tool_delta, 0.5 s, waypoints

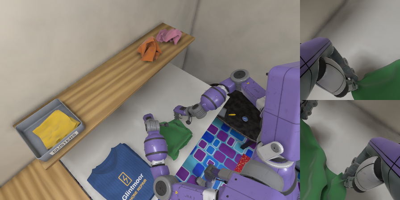R 188 980 507, -4 100 -4, -70 0 71, 0, tips 14 42 124, 22 50 126, 5 50 126, -13 47 121. L 9 981 459, 6 100 1, 30 0 -95, 0, tips 15 -35 124, 21 -48 125, 4 -44 123, -13 -47 122. Base. Camera 1826, 0 83 56, 100 0 0

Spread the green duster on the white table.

R499508487500501500500t507543474i495472485m500486492r500500500 L497502486500500497500t506457476i496526486m501510494r500500500 B500500500
